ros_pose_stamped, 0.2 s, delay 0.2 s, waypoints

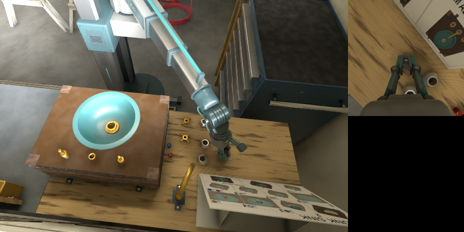R 571 -686 40, 35 -29 -89, -63 -78 0, 13. Camera 362 -970 823, -3 49 -87, 99 11 3
pose: {position: {x: 0.5710, y: -0.6861, z: 0.0403}, orientation: {x: 0.916, y: -0.325, z: 0.222, w: 0.080}}
gripper: {position: 0.0127}

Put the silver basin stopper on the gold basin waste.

pose: {position: {x: 0.5703, y: -0.6853, z: 0.0523}, orientation: {x: 0.916, y: -0.325, z: 0.222, w: 0.081}}
gripper: {position: 0.0000}
